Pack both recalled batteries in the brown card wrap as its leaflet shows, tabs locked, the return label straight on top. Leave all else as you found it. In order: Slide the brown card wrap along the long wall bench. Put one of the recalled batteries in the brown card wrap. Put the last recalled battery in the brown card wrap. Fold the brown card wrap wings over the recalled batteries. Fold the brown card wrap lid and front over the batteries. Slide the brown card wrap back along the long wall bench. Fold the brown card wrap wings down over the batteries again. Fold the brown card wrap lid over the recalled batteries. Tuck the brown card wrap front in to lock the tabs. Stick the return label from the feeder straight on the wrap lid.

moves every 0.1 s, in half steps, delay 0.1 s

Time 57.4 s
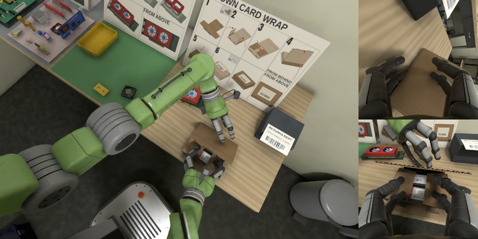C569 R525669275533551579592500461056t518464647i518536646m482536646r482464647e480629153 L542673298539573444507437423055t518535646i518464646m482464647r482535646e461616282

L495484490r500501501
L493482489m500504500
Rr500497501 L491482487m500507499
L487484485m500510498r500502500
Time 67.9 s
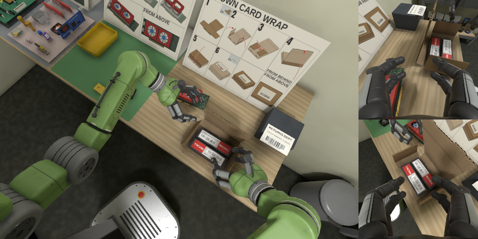C569 R539656269471576558589500545056t518464647i518536647m482536647r482464647e499626183 L514662315574560470463500407056t518536647i518464647m482464646r482536646e432632266

R515546490 L518502482
R485532508 L526498475
R468512519 L533494471
R458504526 L537498470
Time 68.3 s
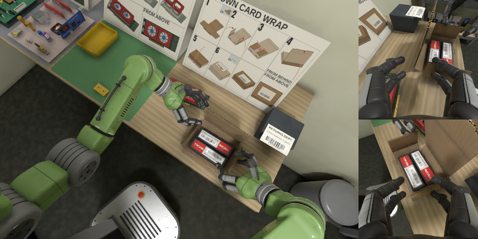C569 R541663269468576556586500551056t518464647i518536647m482536647r482464647e503627185 L520663312574560470463500407056t518536647i518464647m482464646r482536646e432632265

R460508526 L535506470
R468514523500500500500 L530514475
R474518519 L524520482
R479522512 L519522486
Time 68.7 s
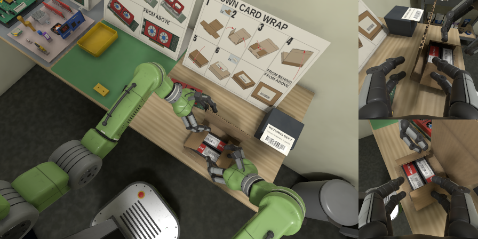C569 R534665274468577556586500550056t518464647i518536647m482536646r482464647e500628185 L527665306574560470463500407056t518536647i518464647m482464646r482536646e434633264

R485524508 L513522489
R490526505 L507524491
R494524503 L503522494
R502514496 L496514500
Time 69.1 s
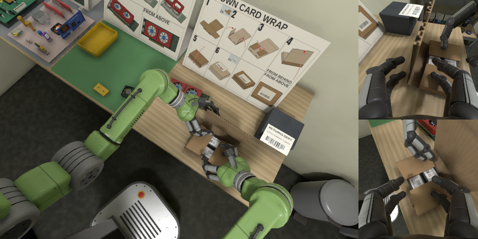C569 R531670276468576556586499550056t518464647i518536647m482536646r482464647e499630185 L529669305574560470463500407056t518536647i518464647m482464646r482536646e435634263

R505512491 L490510505r500499501
R511510489 L489510507
R511510489 L489510507
L490510503
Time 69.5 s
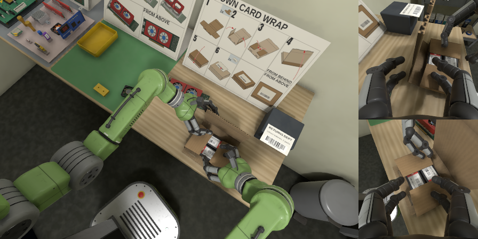C569 R533670275469576557586498551056t518464647i518536647m482536646r482464647e499630185 L528669306575559470463499407056t518536647i518464647m482464646r482537646e435634264

Rm500501502
R500510496
L496510500
R500508496m500502501
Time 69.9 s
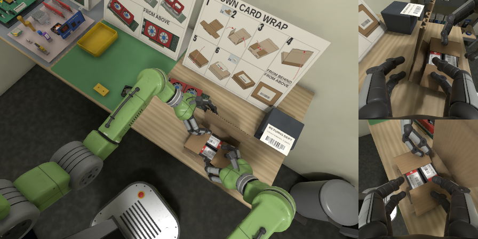C569 R533670274469576557586498551056t518464647i518536647m482535647r482464647e499630185 L528669306575559470463499407056t518536647i518464647m482464646r482536647e435634264

R498504498497504506500
R496496500497510510500
R492494503499520514500 Lr500498501
R488494505502528516500 L496510498
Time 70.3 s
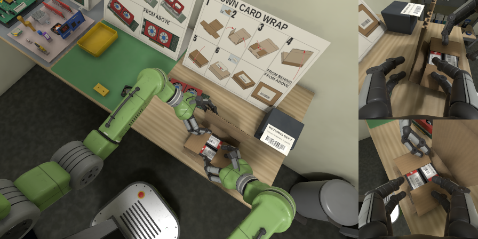C569 R533669274469576557589502546056t518464647i518536647m482537647r482464647e499630184 L528669306574560470463499407056t518536647i518464647m482464646r482537647e435634264

R488496503504532516500
R488496503506532516500m500499500
R486498503507532511500e469516469 Lr500497500e498502496
R488500503509534507500m500498500
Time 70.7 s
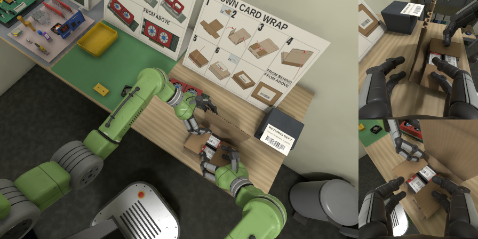C569 R531668275473571565595510529056t518464647i518536647m482538647r482464647e494631180 L528669306574560470463499407056t518536647i518464647m482464646r482537647e435634264

R488500501511534505500
R488500501511536505500
R488500501510536503500m500498499
R488500501510536499500m500498499
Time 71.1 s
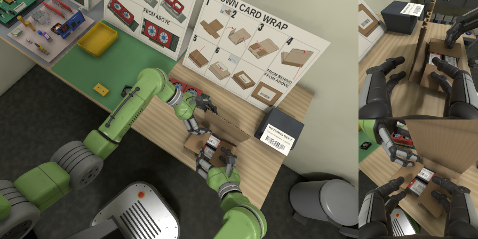C569 R529668276490565575599513502056t518464647i518536647m482537647r482464647e487634172 L528669306574560470463499407056t518536647i518464647m482464646r482536647e435634264

R488502501510534497500
R488502501510534495500
R490502501509534493500
R490502501509536491500 Lr500497500
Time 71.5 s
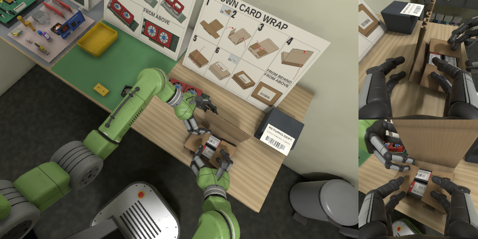C569 R527668277510560579597511479056t518464647i518536647m482535646r482464647e481634163 L528669306574560470463499407056t518536647i518464647m482464646r482536647e435634264

R490504501507534489500
R490506503503532488500m500501500
R490508505501530486500
R492508505503528486500
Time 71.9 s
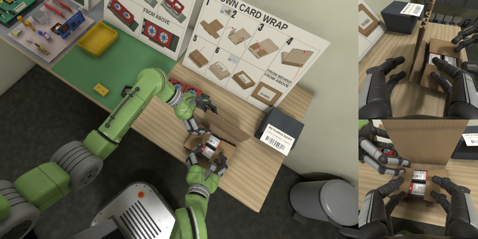C569 R526669277531556577591506459056t518464647i518536647m482535646r482464647e480633157 L528669306574560470463499407056t518536647i518464647m482464646r482536647e435634264

R496512502501520490500
R498518500499510494500 L496508500
R500518498500504498500m500501501 L487492507
R500516498 L476474518
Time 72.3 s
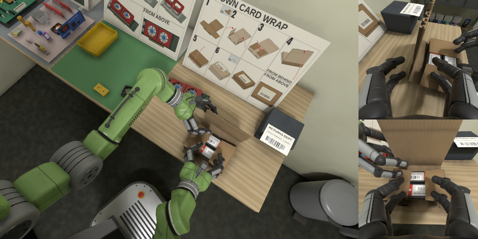C569 R526670278546552572585500447056t518464647i518536647m482536646r482464647e483635157 L527669306574560470463499407056t518536647i518464647m482464646r482535647e435634264

L460458540502500500500r500499500
R502516498 L451456553498498502500r500502500
L467464555491496509500
L493472549484494518500
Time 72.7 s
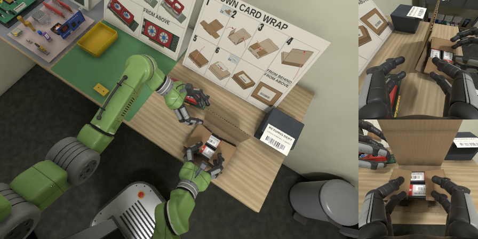C569 R525670278546551572584499446056t518464647i518536647m482536646r482464647e483635157 L518662314574561470464498407056t518536647i518464647m482464646r482534647e433632266

L514478545480492524500
L526482540478490526500
Rm500499501 L533484533476488526500
L535488525476488526500
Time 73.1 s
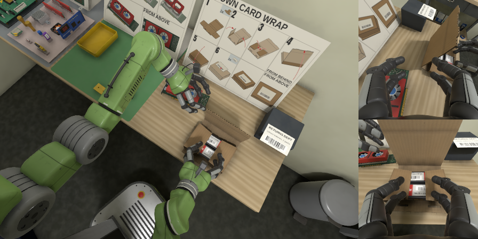C569 R525670278546551572584499446056t518464647i518536647m482536646r482464647e483635157 L521658323565567465472478407056t518536647i518464647m482464646r482535647e440624278

L536492515479488528500
L539498504479490528500
L543504492479490528500
L544508482479490528500
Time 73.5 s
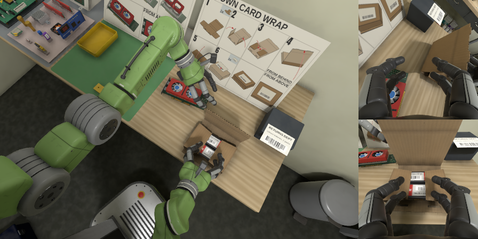C569 R526670278546551572584499446056t518464647i518536647m482536646r482464647e483635157 L529657325555572457485458411056t518536647i518464647m482464647r482535647e450614288

L544514474481490528500
L543516468482492526500
L538520460484494522500
Re498500500 L534524453485496515500e532498495
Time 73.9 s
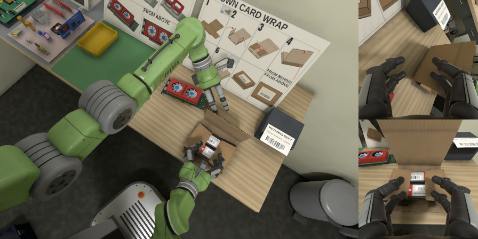C569 R526670278546551572584499446056t518464647i518536647m482536646r482464647e483635157 L538660319543575449500444417056t518536647i518464647m482464646r482536647e460607293

L529528447489496511500e521512484
L525528443e509520473
L514524442502500500500e494528460
L505520445510502495500e479538452
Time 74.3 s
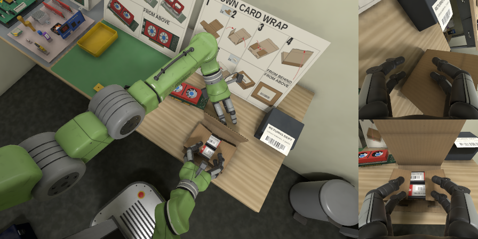C569 R526670278546551572584499446056t518464647i518536647m482536646r482464647e483635157 L543665308539574445506439421056t518536647i518464647m482464646r482535647e465608290

L497514450517504490500
L494512456521504488500r500501500
L495506472515502492500
hold
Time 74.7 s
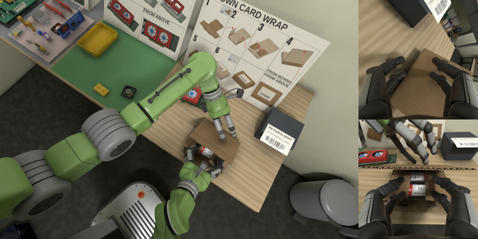C569 R526670278546551572584499446056t518464647i518536647m482536646r482464647e483635157 L543668299543578454500449414056t518536647i518464647m482464647r482535646e459616279

Lr500502500
hold
hold
hold
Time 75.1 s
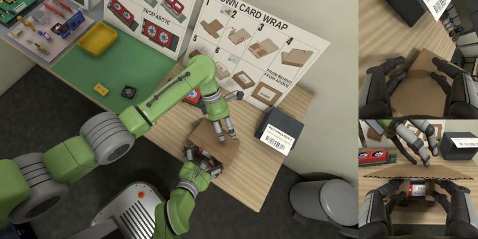C569 R526670278546551572584499446056t518464647i518536647m482536646r482464647e483635157 L543668298543578454500449414056t518536647i518464647m482464646r482536646e458617277

hold
hold
Lr500502501
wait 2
R502508498 L502502500
R500502496 Lr500501500
R497496494m500500501 L500500500
R493492491 Lr500499500
R490488485
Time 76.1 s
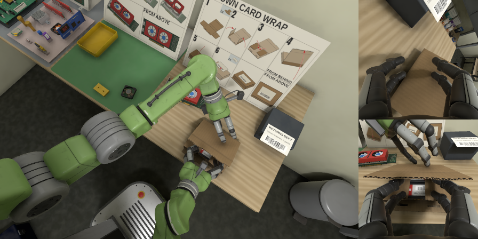C569 R526669277546552572584500446056t518464647i518536647m482536647r482464647e483634156 L544669299542578454500449414056t518536647i518464647m482464646r482538647e458617277

R486488479 Lr500498500
R484488477r500501500
R479492472e501504474 Le502498500
R472494464 Lr500499500
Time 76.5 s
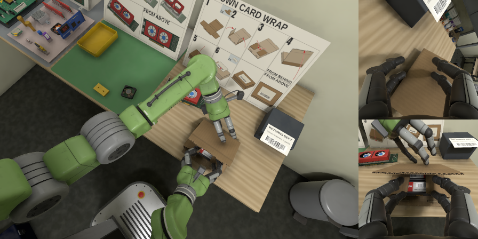C569 R523667274546552572584500446056t518464647i518536647m482536648r482464647e483633152 L544668299543578454500449414056t518536647i518464647m482464646r482537647e458617277

R467494455m500500499
R465494451 Lr500498500
R465496453
R477498470 Lr500498499
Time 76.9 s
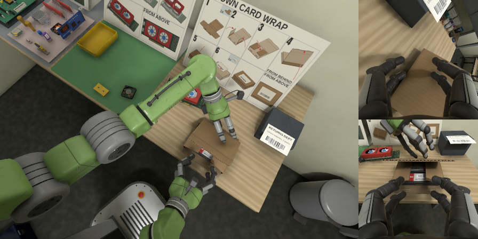C569 R517666265546552572584500446056t518464647i518536647m482536647r482464647e484632143 L544668299543578454500449414056t518536647i518464647m482464647r482537647e458617277

R491500489
hold
hold
hold
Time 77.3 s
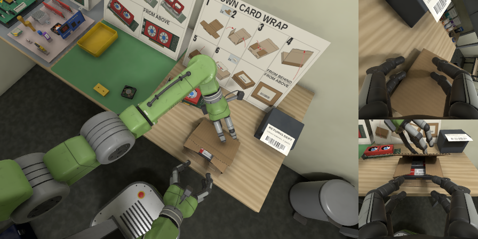C569 R514665261546552572584500446056t518464647i518536647m482536647r482464647e486630139 L544669298542578454500449414056t518536647i518464647m482464646r482536646e458617277

hold
R498498498e500490502 L493500491508502497500e491496489
R498496498e500492502 L490502485514504495500r500499501e479504474
R498494498 L486504481517504492500e473516468
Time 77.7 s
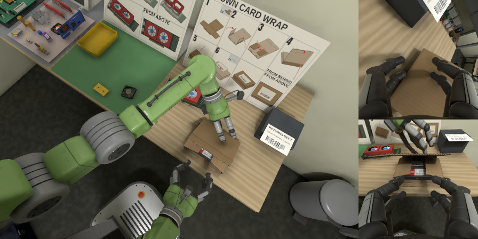C569 R514665261546552572584500446056t518464647i518536647m482536647r482464647e486630139 L543668298543579455500451413056t518536647i518464647m482464647r482535646e457617276

R498494498 L484506479520504494500e471526467
R498490500 L488504479518504494500
R500490502 L488508481516504494500r500501500
R505490506 L490510483516502494500
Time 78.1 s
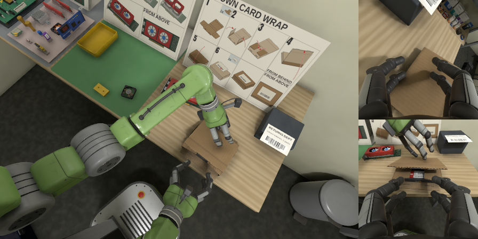C569 R514664261546552572584500446056t518464647i518536647m482536647r482464647e486629139 L541669295545581463496461408056t518536647i518464647m482464647r482535647e452620270

R507490511500502500500 L490512483516502496500r500503500
R512492519 L488514483514502497500r500503501
R516494525500504500500 L488518485512502497500r500504501
R512496519 L491518489
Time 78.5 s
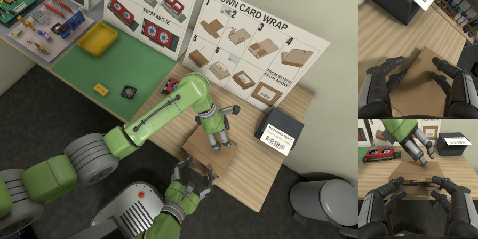C569 R516662264546552572584500446056t518464647i518536647m482536647r482464647e485630142 L540669293548583472493472404056t518536647i518464647m482464646r482535646e447623265

L491520493506502501500
Lr500504502
Lr500504503
Lr500505503
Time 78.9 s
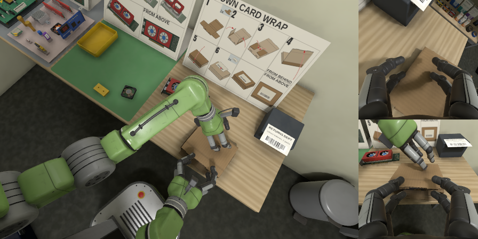C569 R518662266547553571583500444056t518464647i518536647m482536647r482464647e485631145 L540669292549583475492476403056t518536647i518464647m482464647r482535645e446624264

hold
R498500500
R487512491496504502500 Lr500506502
R474526480494512505500e518514500 Le493506495
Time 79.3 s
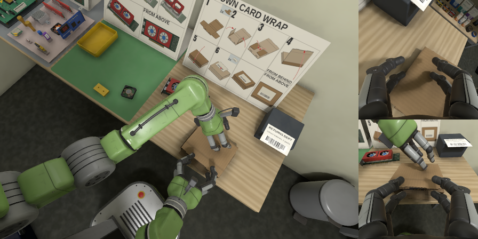C569 R517662266547553571583500444056t518464647i518536647m482536647r482464647e485631145 L540669292549583475492475403056t518536647i518464647m482464647r482534646e446624264

R470536477492514505500 Lr500507502
R474542480492512505500
R483552488492506505500
R491560493494502505500
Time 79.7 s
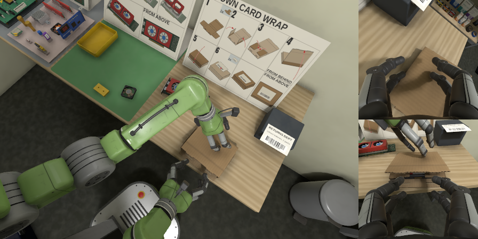C569 R512670262551558564578500437056t518464647i518536647m482536647r482464647e488633145 L540669292549583475492476403056t518536647i518464647m482464647r482535646e446623264

R498556496496500504500 L493520493r500508503
R500548498496500504500
R502534504
R505524506
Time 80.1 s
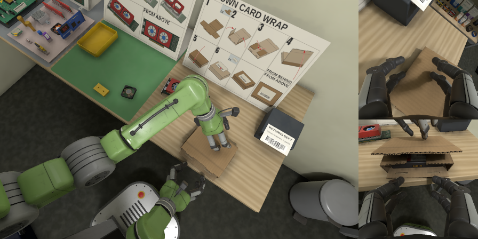C569 R512682261550561562578500437056t518464647i518536647m482536647r482464647e488635146 L540669292549583475492476403056t518536647i518464647m482464647r482535647e446623264

R507514509 Lr500509502
R509508509
R507504505
R505504506 Lr500510502
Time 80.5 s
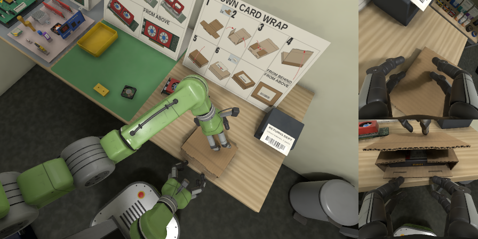C569 R513684263550561562578500437056t519464647i518535646m482536647r482464647e487636148 L539669292549584475492476403056t518536647i518464647m482464647r482536647e446623264

Lr500508501
hold
L495522494500500502500
L498518496496502504500r500508501
L498516496489502507500
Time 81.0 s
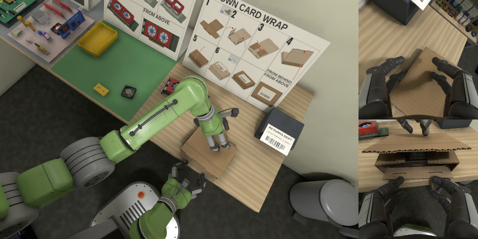C569 R513684263550561562577500437056t519464647i518536646m482536647r482464647e487636148 L539669292549583474493475404056t518536647i518464647m482464647r482536647e446623264

Ri500501501 L498512496489504507500
L497508494492504505500
L495508490498502502500
Rt499501500 L491506487504500500500
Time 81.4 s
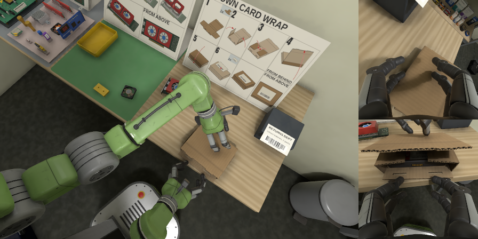C569 R513684263550561562577500437056t519464647i518535646m482536647r482464647e487636148 L539669292545583468492468406056t518536647i518464647m482463647r482540648e449622266

Rt499501499i500502502 L488508485506500499500r500503500
L488510483508502499500m500504500r500501500
L488510483506502499500m500506500r500499499
L486512483506500499500m500507500r500498499
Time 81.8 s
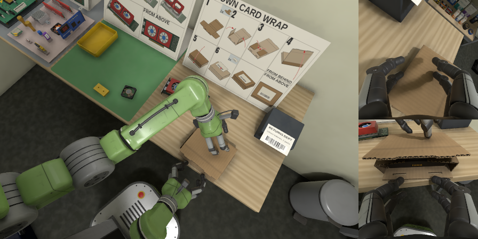C569 R513684263550561561577500436055t518464646i518535646m482536647r482464647e487636148 L538669289547584472490474404056t518536647i518464647m482459646r482542648e446623264

L486514483504500500500m500509500r500497499
Rt500502501i500503502 L486518483504500500500m500510500r500497500
L489522487m500511500r500496500
L491526493498498502500m500512500r500496500
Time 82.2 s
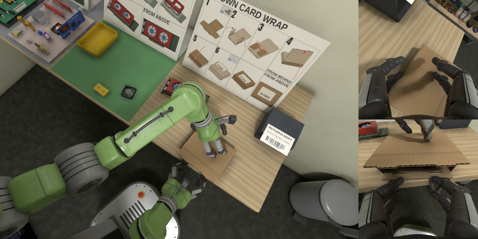C569 R513684263550561561577500436055t518464646i518535647m482536647r482464647e487636149 L536669287548584477489479403056t518536647i518464647m482459646r482540647e443624260

Ri500503502 L495528494m500512500r500496500
L500522498m500511500r500496500
Ri500503501 Lr500495500
L500520496
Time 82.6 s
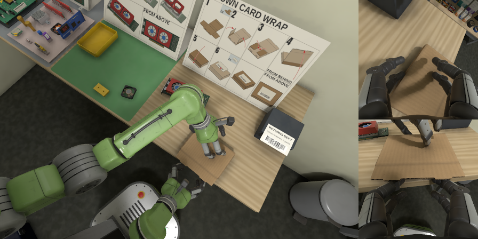C569 R513684263551561561577500436055t518465647i518536647m482536647r482464647e487636149 L536671287548584476489479403056t518536647i518464647m482463647r482540646e442625260

Rt500500499i500503501 Lm500510499r500493500
Lr500492500
Rt500499500 Lm500511499r500491501
R502502502
R498500496 Lr500490501
R491498489 Lr500489500
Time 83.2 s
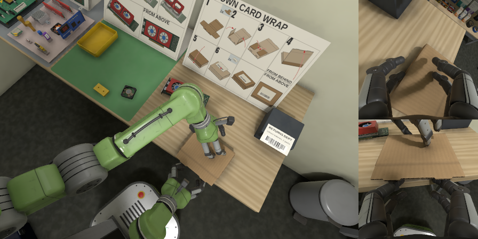C569 R512684263550561561577500437056t518464647i518536647m482536647r482464647e487636149 L536671287548584475489478403056t518536647i518464647m482463647r482540647e442625260

R484494479i500502500 Lr500488500
R482486476i500499499 Lm500511499r500487500
R482476476502500500500i500498499 Lr500486500
R488460485504500498500i500498499
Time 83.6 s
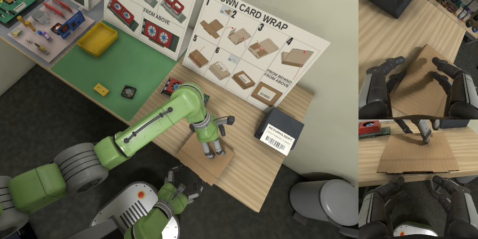C569 R509682259550561562578500437058t518464647i518538647m482536647r482464647e489635145 L536671287548584475489478403056t518536647i518464647m482464647r482540647e442625260

R498446498506500495500 Lm500511498r500485499
R509442511505500493500
R518444518507500493500 Lr500484499
R523454526509500493500 Lr500483499
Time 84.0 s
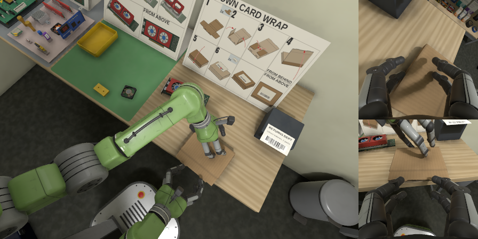C569 R509671259552557564578500437056t518464647i518536647m482536647r482464647e491633143 L536671287548584475489477403056t518536647i518464647m482463646r482539647e442625260

R525464530509500493500
R518478522505500493500 Lr500482499
Lm500512499
R502500500 Lr500481498
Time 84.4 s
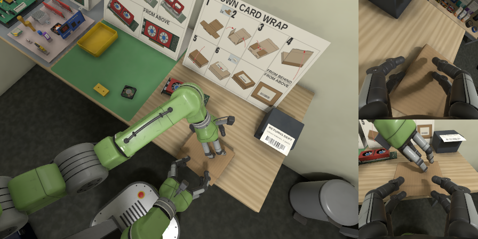C569 R513664264554551567578500437056t518464647i518536647m482536647r482464647e489634146 L536671287548584475489477403056t518536647i518464647m482463646r482539647e442625260

Lm500513499
Lr500480498
R502512502504500500500
R505528506506502497500
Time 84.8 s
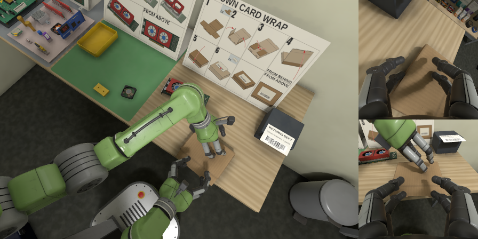C569 R513664264554551567578500437056t518464647i518536647m482536647r482464647e489634146 L536671287548584475489477403056t518536647i518464647m482463647r482538647e442625260

R504534504504502496500 Lm500514498r500480497
R502530502 Lr500479497
R502528500
R504530500r500499500 L498518496m500515498r500479497
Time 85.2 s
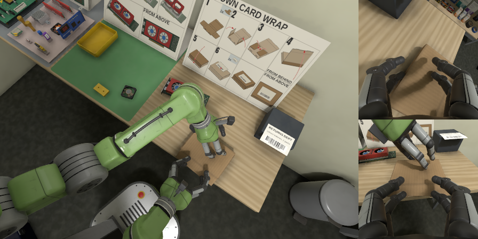C569 R514670265556548568577500437056t518464647i518536647m482536647r482465647e489636146 L536671287548584475489477403056t518536647i518464647m482463647r482538647e442625260

R504532502 L498516496r500479497
R506528503 L498514496r500479497
R509520509e495516507 L498514496e495504494
R513512511e497512506 L498512496m500516498e495506494
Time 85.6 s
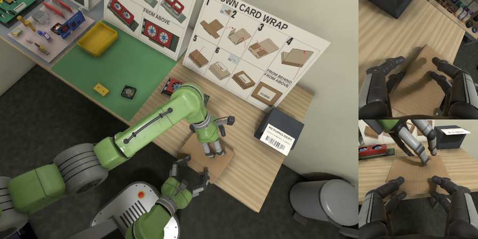C569 R515674265555548568577500437056t518464647i518536647m482536646r482464646e488637147 L536670287548584475489477403056t518536647i518464647m482462647r482535647e442625260

R513506513500500500500e493510511 Le495506494
R513500515r500499501 Lm500517498r500483497
R513498515 Lm500518497
R516496517m500501501 Lr500489498
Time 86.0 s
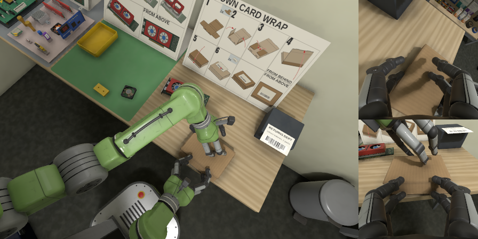C569 R516675267555549568578500437056t518464647i518536647m482535646r482464646e487639148 L536670287548584475489478403056t518536647i518464647m482460647r482528646e442625260

R516498519 Lm500521496r500492499
R514498519 L496514496500500502500m500523496r500496500
R514498517 Lm500524496r500499501
Rm500502502r500499502 Lm500526495r500502501
